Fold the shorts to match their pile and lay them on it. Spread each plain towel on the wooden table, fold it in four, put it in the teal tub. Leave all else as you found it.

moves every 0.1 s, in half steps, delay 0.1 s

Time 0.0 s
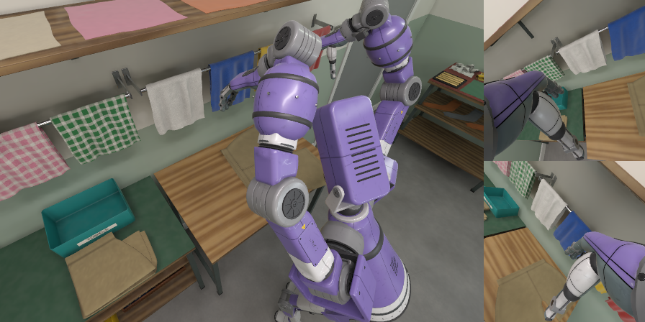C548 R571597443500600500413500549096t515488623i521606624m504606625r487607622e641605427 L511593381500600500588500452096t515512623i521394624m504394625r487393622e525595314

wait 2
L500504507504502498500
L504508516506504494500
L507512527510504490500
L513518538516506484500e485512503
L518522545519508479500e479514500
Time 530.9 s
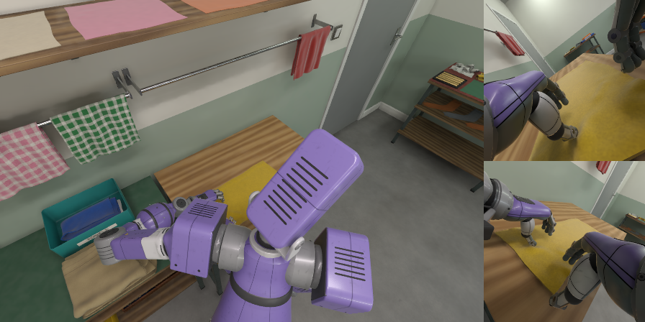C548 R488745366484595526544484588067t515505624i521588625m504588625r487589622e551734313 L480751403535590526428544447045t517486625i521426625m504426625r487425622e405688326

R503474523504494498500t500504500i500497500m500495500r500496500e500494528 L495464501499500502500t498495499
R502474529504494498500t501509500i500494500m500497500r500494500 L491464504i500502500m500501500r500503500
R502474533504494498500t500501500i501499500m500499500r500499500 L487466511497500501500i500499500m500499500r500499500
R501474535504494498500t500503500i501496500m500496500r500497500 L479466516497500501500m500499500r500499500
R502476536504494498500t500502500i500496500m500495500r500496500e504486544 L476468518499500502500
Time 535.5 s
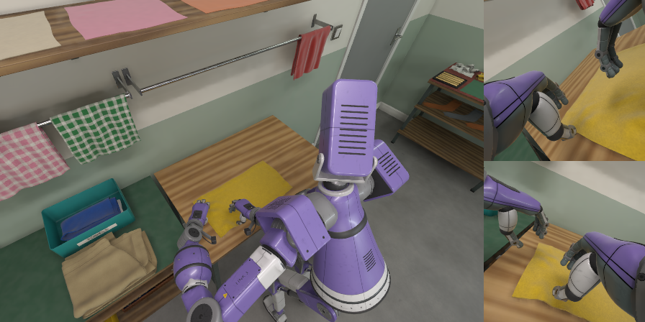C548 R503730376467594509453476585042t515519624i521575625m504576625r487576622e582726393 L471732379503591541494541409042t515482624i521425625m504425625r487425622e489674272

hold
hold
hold
R499500502500494500500 L499500506500504500500
R495500501501488498500e497494526 L497502510497506501500
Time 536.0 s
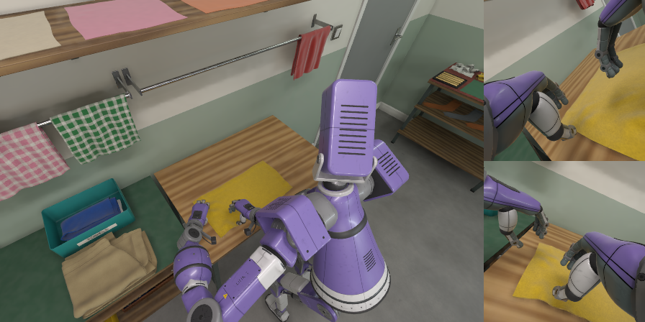C548 R503730375467594509452476584042t515519624i521575625m504576625r487576622e582726393 L471732378503591540494541409042t515482624i521425625m504425625r487425622e490674272

R492500502499482497500e492486542 L494502518495510501500
R491502504499478497500e493484549 L492502521495514501500
R491502504499478497500e494484547 L491500523495514501500
R491500504499478497500e496484544 L493500519495512501500e460446546
R491500504499478497500e496480544 L490500517495512501500e457424558
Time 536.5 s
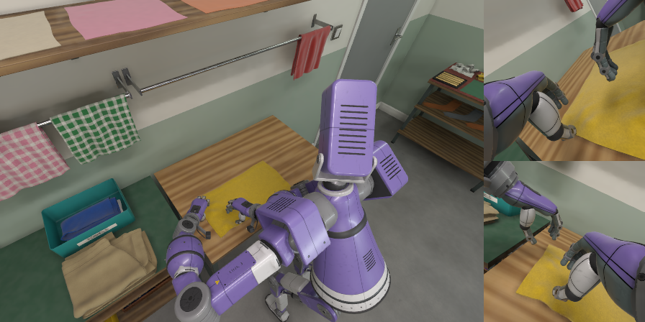C548 R501731376468595503437477574042t515519624i521575625m504576625r487576622e580723404 L469733383506593536484536408042t515482624i521425625m504425625r487425622e482669279

R491500504500476496500e495478548 L488504521495514501500e462440561
R490500506500474496500e496474551 L487502527494514503500e472468553
R488500505500472496500e497470554 L491504527495516501500e475484550
R488502505499470497500e497464556 L490500529495516501500e478488550
R488502505499468497500e497460556 L490502529494518503500e480490551
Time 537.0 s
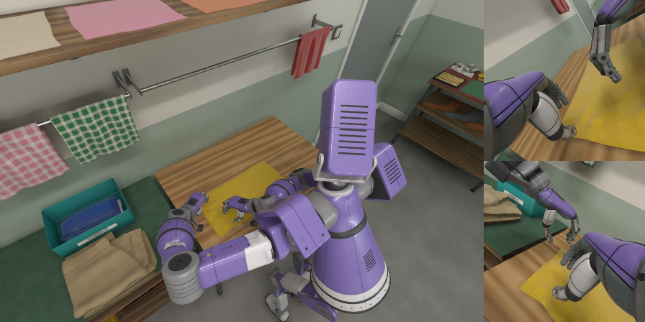C548 R498731377472596496420479556042t515519624i521575625m504576625r487576622e579717417 L466733389509595530470531410042t515482624i521425625m504425625r487425622e473656294

R488502505500470496500e500466544 L489502526494518503500e484492548
R487502502499470495500e503474534 L490502525492518502500e486496548
R488500500499468495500 L492502521492518502500e488504544
R488502500503470495500 L492504518494516503500
R487504499505470496500 L492504518496514502500
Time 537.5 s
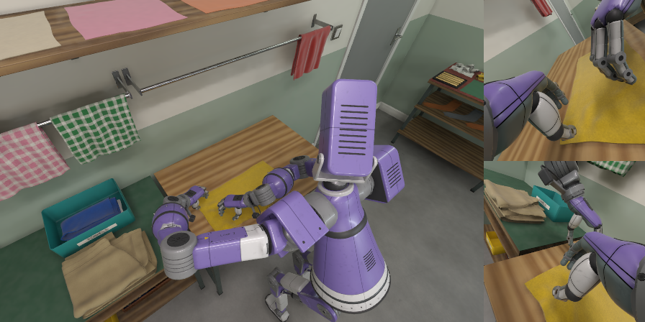C548 R495732377479597489406483530042t515519624i521575625m504576625r487576622e579708428 L464734396511597521454524414042t515482624i521425625m504425625r487425622e468655308

R488504497506470494500 L493506517496514502500
R488506497506470494500 L494506515495514504500
R489508496506470494500 L494506515495512504500
R489508496507470495500 L494506515495512504500
R487508495507470495500 L493506512497514505500
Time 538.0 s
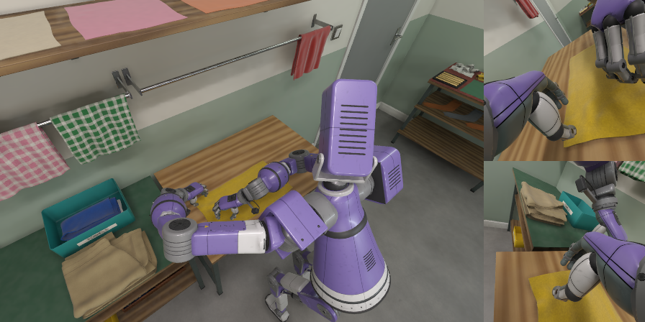C548 R492734376487599490401487502042t515519624i521575625m504576625r487576622e577702432 L462736400511598516443519420042t515482624i521425625m504425625r487425622e467655318

R487510495506470494500 L493506512495514504500
R487512495506470494500 L495508513495514504500
R487510495506470494500e480472502 L495508513495514504500
R487510495506470494500e479472500 L496508511495514504500
R488510493506472494500e480478495 L495508513496512502500
